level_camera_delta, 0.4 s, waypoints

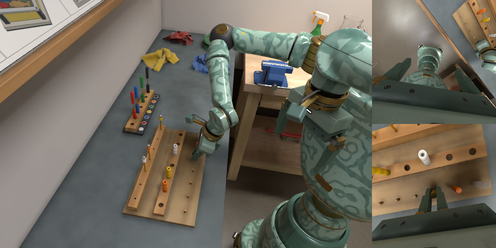R 64 690 602, -34 94 7, 18 -1 98, 13. L 258 388 372, 0 100 0, -41 0 91, 110. Base. Camera 1587, 3 67 74, 100 -4 0

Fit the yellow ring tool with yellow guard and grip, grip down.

R419396578500500500487 L500500500
